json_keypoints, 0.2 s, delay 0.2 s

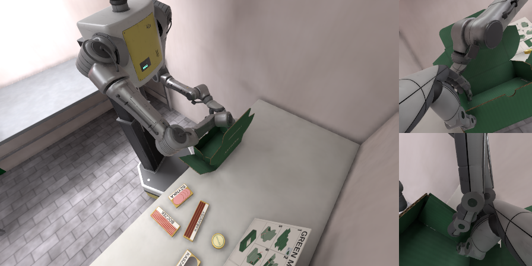R 553 85 839, 10 -4 -99, 42 91 0, 36, tips 14 24 134, 24 76 135, 6 76 135, -12 77 131. L 453 83 895, 36 -36 -86, -86 24 -45, 60, tips 12 -13 134, 25 -88 136, 7 -89 135, -12 -89 131. Base. Camera 655 -650 1723, -27 58 -77, 93 37 -5
{"right": {"points": [541.7, 90.5, 958.1, 541.5, 60.0, 838.7, 564.8, 110.7, 838.8], "thumb": [14.3, 24.3, 133.8], "index": [24.5, 76.3, 135.4], "middle": [6.0, 76.3, 135.2], "ring": [-11.7, 76.7, 131.0]}, "left": {"points": [410.5, 125.2, 999.0, 418.8, 92.0, 877.3, 487.3, 73.1, 913.2], "thumb": [12.3, -12.6, 134.3], "index": [24.9, -88.3, 135.7], "middle": [6.7, -88.6, 134.9], "ring": [-11.6, -89.2, 131.4]}, "base": [0.0, 0.0, 0.000]}

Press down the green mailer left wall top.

{"right": {"points": [541.0, 90.3, 958.2, 540.9, 59.8, 838.8, 564.1, 110.4, 838.9], "thumb": [14.0, 24.2, 133.9], "index": [24.4, 76.0, 135.3], "middle": [6.0, 76.0, 135.2], "ring": [-11.7, 76.0, 131.2]}, "left": {"points": [409.8, 125.5, 978.9, 418.3, 92.4, 857.2, 486.7, 73.4, 893.1], "thumb": [12.5, -13.3, 134.4], "middle": [6.6, -88.7, 134.9], "ring": [-11.6, -89.4, 131.5]}}
